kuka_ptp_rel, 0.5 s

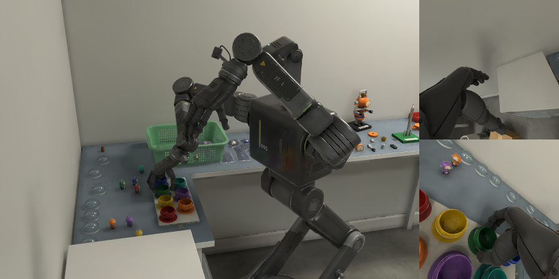R joints 99 75 -125 137 -150 74 -76, 363 -322 42, 1 0 -100, 90 -44 0, 53, tips 15 11 124, 24 78 126, 6 78 126, -10 42 56, -22 42 51. L joints 129 37 -73 81 86 -105 44, 484 198 517, 0 0 -100, -100 0 0, 96, tips 15 12 123, 21 -106 124, 4 -106 125, -13 -107 122, -28 -104 102. Torso joints 272. Base. Camera 1013 1034 952, -49 -76 -42, -84 54 0

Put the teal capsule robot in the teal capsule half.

R: PTP_REL {A1 2.15, A2 1.08, A3 1.75, A4 1.16, A5 3.45, A6 2.78, A7 -1.33}
R: GRIP(60.1)
R: SET_thumb({thumb_x 0.1, thumb_y -2.1, thumb_z 0.0})
R: SET_index({index_x 0.1, index_y 4.3, index_z 0.1})
R: SET_middle({middle_x 0.0, middle_y 4.6, middle_z 0.1})
R: SET_ring({ring_x 0.2, ring_y -0.2, ring_z 1.6})
R: SET_little({little_x -0.8, little_y 0.3, little_z 1.7})
